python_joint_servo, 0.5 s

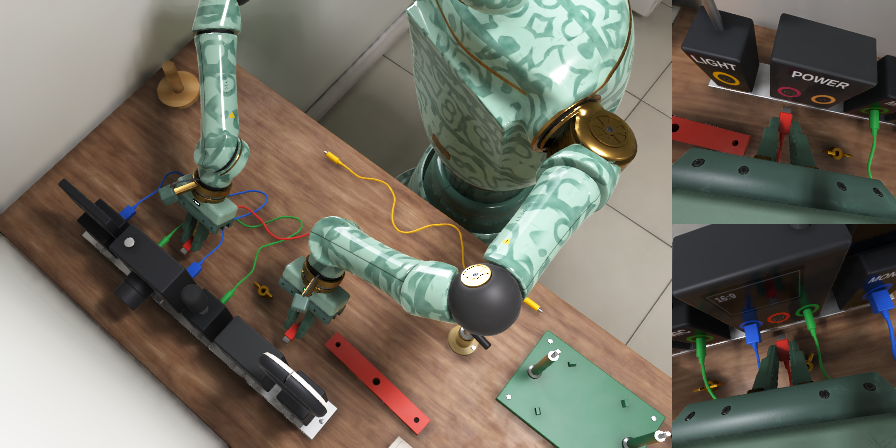R joints 110 19 -122 84 -128 48 -125, 664 -78 69, 56 16 -81, 28 -96 0, 16. L joints 117 25 -129 107 -145 76 -88, 582 166 68, 55 18 -81, 30 -95 -1, 16. Torso joints 256. Base. Camera 644 490 1268, -17 -35 -92, -85 52 -4
right.servo_j([1.917, 0.335, -2.122, 1.469, -2.232, 0.845, -2.185])
right.gripper.move(0.016)
left.servo_j([2.047, 0.434, -2.249, 1.864, -2.531, 1.323, -1.542])
left.gripper.move(0.016)
torso.move(0.256)
base.move(0.000, 0.000, 0.000)

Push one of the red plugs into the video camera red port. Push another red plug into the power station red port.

right.servo_j([1.895, 0.314, -2.111, 1.391, -2.179, 0.809, -2.251])
right.gripper.move(0.000)
left.servo_j([2.038, 0.436, -2.245, 1.815, -2.509, 1.300, -1.571])
left.gripper.move(0.000)
